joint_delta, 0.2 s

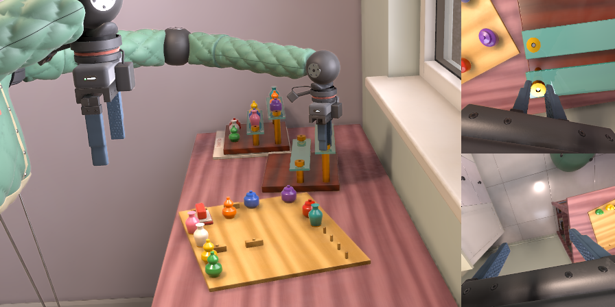R joints 145 87 -121 123 -75 108 -143, 524 -526 1179, 0 0 -100, 0 100 0, 110. L joints 82 45 -87 83 84 -87 14, 898 311 889, 0 0 -100, 41 91 0, 25. Torso joints 637. Base. Camera 755 -1461 1463, -6 95 -31, 100 4 -7

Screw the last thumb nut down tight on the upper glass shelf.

L505501491501504505231482 B500500500
